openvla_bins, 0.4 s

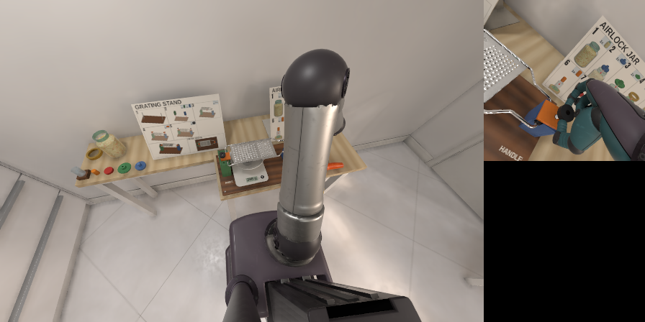R 263 -103 792, 0 54 84, -31 -80 51, 12, tips 18 28 106, 17 66 108, 7 45 63, -10 42 56, -22 42 51. Base. Camera 777, 0 -53 -84

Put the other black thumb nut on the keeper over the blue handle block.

128 132 134 128 128 128 0 128 128 128 128 128 128 128 128 128 128 128 128 128 128 128 128 128 128
